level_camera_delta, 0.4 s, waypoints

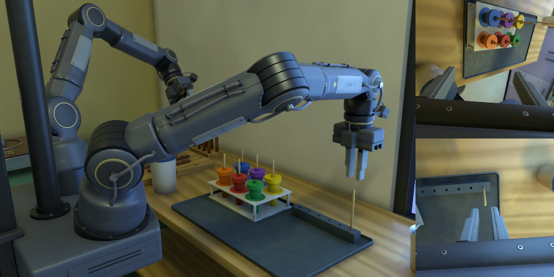R 350 388 982, 0 100 0, 59 0 -81, 18. L -70 321 1401, 38 76 -52, 45 -65 -62, 91. Base. Camera 1380, -1 28 96, 100 4 0

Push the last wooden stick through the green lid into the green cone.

R497557503500500500500 L500500500
